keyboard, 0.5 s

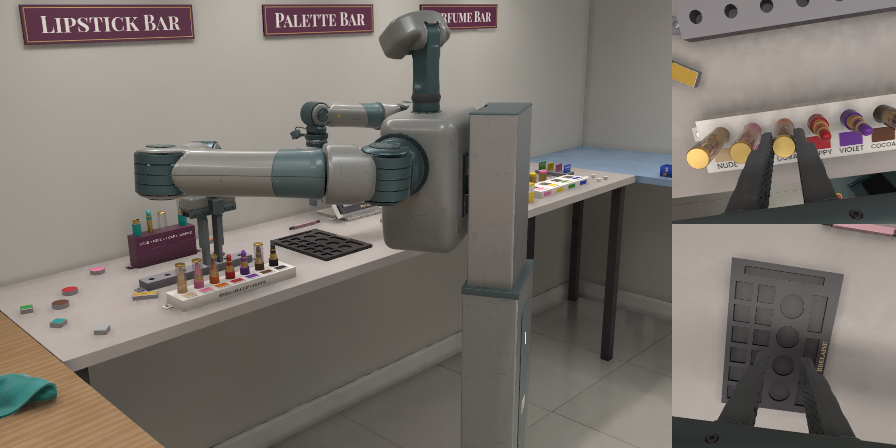R -67 483 2068, 0 100 0, 75 0 66, 36. L -326 531 1672, -1 100 0, 74 0 67, 24. Base. Camera 622, -1 26 97, 100 3 0

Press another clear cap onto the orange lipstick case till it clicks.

L> r6 x23
